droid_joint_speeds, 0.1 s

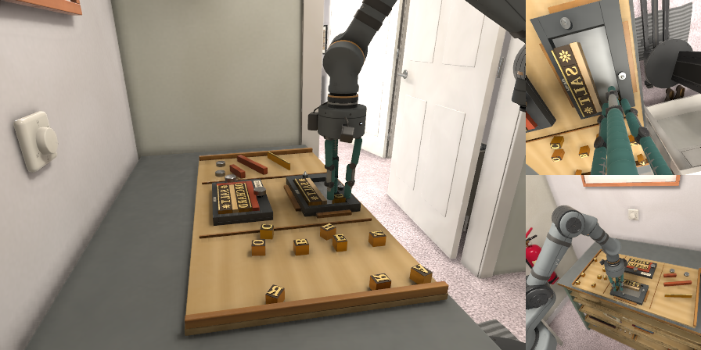R joints -17 30 39 111 -8 35 24, 557 -37 853, 0 1 -100, -73 -68 0, 31. Torso joints 755. Base. Camera 653 690 1182, 10 -92 -37, -100 -9 -3

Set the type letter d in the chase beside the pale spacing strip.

[-0.02, -0.01, 0.01, 0.01, 0.00, -0.01, 0.03, 0.79, 0.000, 0.000, 0.000, 0.00]
